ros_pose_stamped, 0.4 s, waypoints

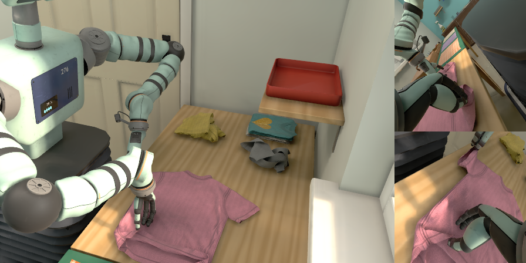R 394 -110 28, 2 -51 -86, 8 86 -50, 30, tips 12 18 104, 18 61 105, 3 61 105. L 275 91 56, 0 0 -100, -31 95 0, 0, tips 13 -38 102, 18 -45 104, 4 -45 104. Base. Camera 719 -689 723, -24 82 -52, 95 30 2
right_pose: {position: {x: 0.3943, y: -0.1103, z: 0.0278}, orientation: {x: 0.036, y: 0.964, z: -0.261, w: 0.022}}
right_gripper: {position: 0.0299}
right_thumb: {thumb_x: 0.0121, thumb_y: 0.0182, thumb_z: 0.1043}
right_index: {index_x: 0.0182, index_y: 0.0606, index_z: 0.1054}
right_middle: {middle_x: 0.0033, middle_y: 0.0607, middle_z: 0.1053}
left_pose: {position: {x: 0.2748, y: 0.0907, z: 0.0564}, orientation: {x: -0.156, y: 0.988, z: -0.001, w: 0.001}}
left_gripper: {position: 0.0000}
left_thumb: {thumb_x: 0.0134, thumb_y: -0.0382, thumb_z: 0.1023}
left_index: {index_x: 0.0178, index_y: -0.0449, index_z: 0.1044}
left_middle: {middle_x: 0.0037, middle_y: -0.0447, middle_z: 0.1040}
base: {forward: 0.0000, left: 0.0000, turn_left: 0.000}

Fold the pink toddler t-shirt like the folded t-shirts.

right_pose: {position: {x: 0.3942, y: -0.1461, z: 0.0247}, orientation: {x: 0.035, y: 0.964, z: -0.261, w: 0.021}}
right_gripper: {position: 0.0300}
right_thumb: {thumb_x: 0.0123, thumb_y: 0.0179, thumb_z: 0.1044}
right_index: {index_x: 0.0182, index_y: 0.0607, index_z: 0.1054}
left_pose: {position: {x: 0.2748, y: 0.0907, z: 0.0565}, orientation: {x: -0.156, y: 0.988, z: -0.001, w: 0.001}}
left_thumb: {thumb_x: 0.0145, thumb_y: -0.0452, thumb_z: 0.0993}
left_index: {index_x: 0.0171, index_y: -0.0382, index_z: 0.1015}
left_middle: {middle_x: 0.0038, middle_y: -0.0433, middle_z: 0.1032}
base: {forward: 0.0000, left: -0.0001, turn_left: 0.000}
